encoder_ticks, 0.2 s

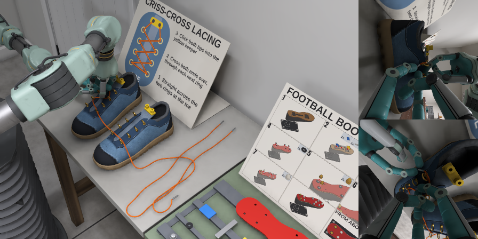R joints 111 -7 -108 63 -81 96 -111, 494 121 105, -14 10 -99, 81 -56 -17, 11, tips 0 24 112, 6 3 146, -9 5 147. L joints 39 70 -62 133 -16 -22 -62, 488 172 85, 75 -66 -9, 34 27 90, 18, tips 0 -28 101, 10 -6 146, -10 -6 147. Torso joints 203. Base. Camera 460 -954 1000, 18 69 -70, 97 -26 0
3307,1968,814,2764,1124,3137,786,11,0,24,112,6,3,146,-9,5,147,2491,2843,1346,3563,1862,1802,1342,18,0,-28,101,10,-6,146,-10,-6,147,203,0,0,2048

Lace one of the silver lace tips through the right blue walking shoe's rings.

3304,1967,813,2764,1123,3135,786,20,0,24,113,16,10,148,-8,5,147,2495,2836,1342,3559,1864,1799,1339,18,0,-28,100,10,-6,146,-10,-5,147,203,0,0,2048
